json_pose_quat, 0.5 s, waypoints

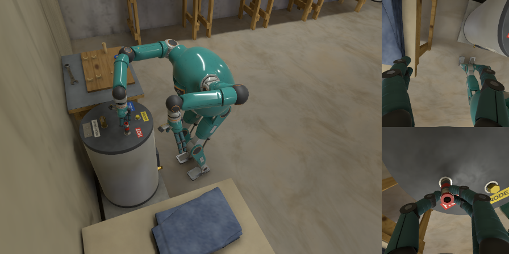R 553 64 875, 1 0 -100, -67 -74 -1, 15, tips 0 -15 145, 12 14 146, -12 18 147. L 424 428 1029, 0 0 -100, 0 -100 0, 126, tips 0 75 145, 12 -74 147, -12 -74 147. Base. Camera 819 1160 2001, -38 -57 -73, -85 52 3
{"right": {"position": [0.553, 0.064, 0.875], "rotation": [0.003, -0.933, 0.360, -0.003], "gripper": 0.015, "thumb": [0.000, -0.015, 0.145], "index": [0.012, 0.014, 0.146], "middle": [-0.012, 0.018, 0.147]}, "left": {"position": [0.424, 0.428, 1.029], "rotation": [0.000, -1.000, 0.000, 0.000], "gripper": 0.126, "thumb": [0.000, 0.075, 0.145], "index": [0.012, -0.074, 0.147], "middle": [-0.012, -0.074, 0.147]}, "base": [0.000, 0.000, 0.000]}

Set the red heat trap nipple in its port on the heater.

{"right": {"position": [0.553, 0.064, 0.869], "gripper": 0.000, "thumb": [0.000, 0.010, 0.132], "index": [0.012, -0.003, 0.139], "middle": [-0.012, -0.003, 0.138]}, "base": [0.000, 0.000, -0.001]}
